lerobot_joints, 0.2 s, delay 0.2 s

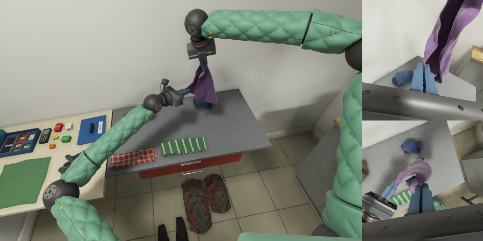R joints 140 22 -125 84 -58 89 62, 824 -124 1170, 13 -21 -97, -29 -94 16, 2. L joints 85 39 -75 104 -85 24 -8, 853 -46 1030, 39 -90 -21, -92 -40 -2, 2. Torso joints 457. Base. Camera 145 148 1645, 64 -13 -75, -28 -96 -7
{"right_j1.pos": 140.1, "right_j2.pos": 22.4, "right_j3.pos": -125.5, "right_j4.pos": 84.3, "right_j5.pos": -57.9, "right_j6.pos": 89.4, "right_j7.pos": 62.4, "right_grip.pos": 2, "left_j1.pos": 84.7, "left_j2.pos": 39.5, "left_j3.pos": -74.9, "left_j4.pos": 103.6, "left_j5.pos": -84.8, "left_j6.pos": 24.4, "left_j7.pos": -8.1, "left_grip.pos": 2, "t1.pos": 456.8, "forward.pos": 0.0, "left.pos": 0.0, "turn_left.pos": 0.0}

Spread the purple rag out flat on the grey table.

{"right_j1.pos": 139.1, "right_j2.pos": 25.9, "right_j3.pos": -122.9, "right_j4.pos": 87.0, "right_j5.pos": -59.9, "right_j6.pos": 88.1, "right_j7.pos": 51.2, "right_grip.pos": 0, "left_j1.pos": 85.0, "left_j2.pos": 39.6, "left_j3.pos": -73.9, "left_j4.pos": 103.3, "left_j5.pos": -81.2, "left_j6.pos": 28.4, "left_j7.pos": -12.4, "left_grip.pos": 0, "t1.pos": 456.3, "forward.pos": -0.1, "left.pos": 0.1, "turn_left.pos": 0.0}
